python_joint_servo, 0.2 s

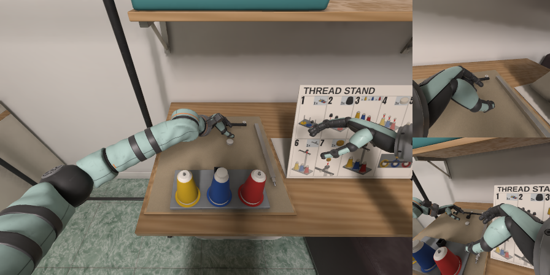R joints 24 54 25 130 109 -96 90, 460 -258 1005, 8 76 -64, 99 -11 0, 60, tips 13 3 105, 18 75 105, 3 76 105. L joints 74 30 -52 85 58 -51 101, 631 -88 885, -1 -77 -64, -100 0 1, 25, tips 12 -13 105, 12 -66 105, 5 -37 62. Torso joints 159. Base. Head 0 31. Camera 209 -2 1273, 70 0 -71, 0 -100 0
right.servo_j([0.423, 0.934, 0.444, 2.275, 1.911, -1.669, 1.572])
right.gripper.move(0.060)
right.move_thumb(0.013, 0.003, 0.105)
right.move_index(0.018, 0.075, 0.105)
right.move_middle(0.003, 0.076, 0.105)
left.servo_j([1.298, 0.516, -0.914, 1.483, 1.006, -0.885, 1.763])
left.gripper.move(0.025)
left.move_thumb(0.012, -0.013, 0.105)
left.move_index(0.012, -0.066, 0.105)
left.move_middle(0.005, -0.037, 0.062)
torso.move(0.159)
base.move(0.000, 0.000, 0.000)
head.move(-0.001, 0.546)

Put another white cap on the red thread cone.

right.servo_j([0.423, 0.933, 0.444, 2.276, 1.911, -1.669, 1.572])
right.move_thumb(0.013, 0.003, 0.104)
right.move_index(0.018, 0.076, 0.106)
left.servo_j([1.276, 0.430, -0.924, 1.324, 0.900, -0.796, 1.728])
